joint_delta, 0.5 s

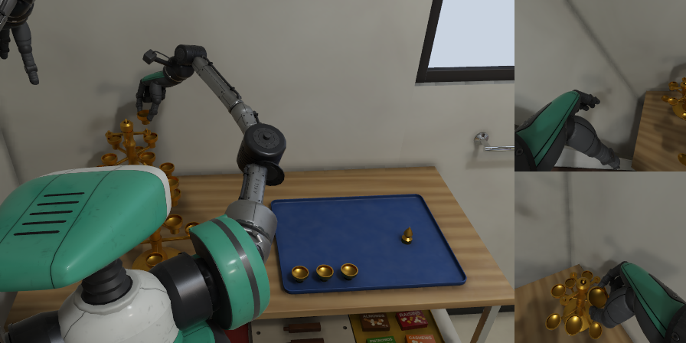R joints 118 47 -85 54 109 -73 9, 676 -300 310, -6 40 -91, 99 13 -1, 22, tips 15 22 124, 15 72 125, 6 45 63, -10 42 56, -22 41 51. L joints 156 -3 -81 41 83 -113 54, 479 -3 586, 11 3 -99, -95 -28 -12, 96, tips 15 12 123, 21 -106 124, 4 -106 125, -13 -107 122, -28 -104 102. Torso joints 187. Base. Camera -484 89 967, 68 -44 -58, -54 -84 1

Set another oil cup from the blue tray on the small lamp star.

R491502501505496513501485t502521495i502480495m500500500r500500500l501499501 L500499500499500500500500 B500500500
